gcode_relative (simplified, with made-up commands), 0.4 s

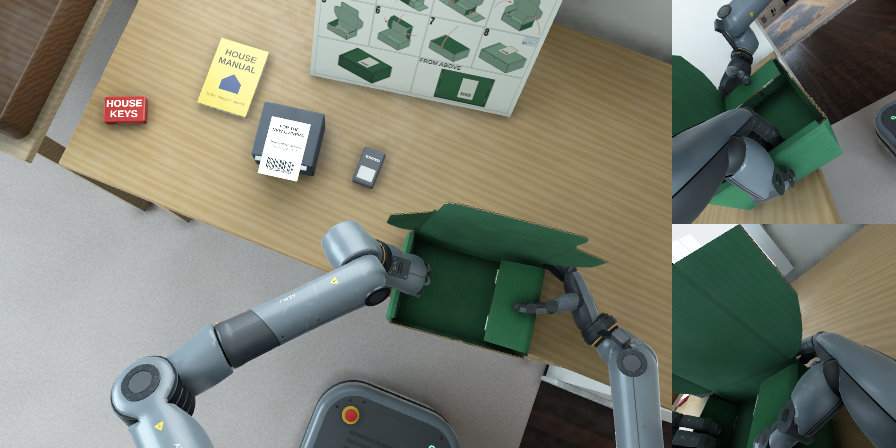R 571 -45 828, -15 96 -24, 96 9 -26, 96, tips 18 -9 122, 29 106 123, 6 107 124, -18 107 121. L 480 167 804, -1 0 -100, -16 99 0, 10, tips 16 -36 122, 25 -62 124, 6 -64 123, -14 -65 120. Base. Camera 378 253 1888, 15 6 -99, 37 -93 0

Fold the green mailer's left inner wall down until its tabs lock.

T2 G91 G1 X-0.9 Y5.2 Z-0.6 A-13.4 B-2.1 C0.5 S0.4
T2 M100 (thumb) 1.0 -2.8 -1.5
T2 M100 (index) -0.3 3.8 -1.7
T2 M100 (middle) 0.0 3.7 -1.3
T2 M100 (ring) 0.2 2.8 0.0
